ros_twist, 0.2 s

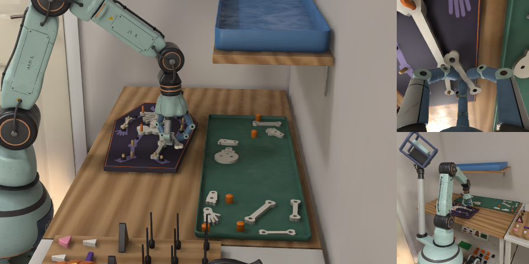R 407 75 41, 3 0 -100, 77 -64 2, 15, tips 0 -15 132, 15 8 133, -12 7 133. Base. Camera 565 -1535 745, -5 92 -38, 100 5 1

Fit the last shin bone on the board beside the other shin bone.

twist: {linear: {x: -0.228, y: -0.036, z: 0.006}, angular: {x: 0.00, y: -0.01, z: -0.38}}
gripper: {position: 0.011}
thumb: {thumb_x: 0.000, thumb_y: 0.000, thumb_z: 0.000}
index: {index_x: 0.000, index_y: 0.000, index_z: 0.000}
middle: {middle_x: 0.002, middle_y: -0.008, middle_z: -0.004}
cmd_vel: {linear: {x: 0.000, y: 0.000}, angular: {z: 0.00}}
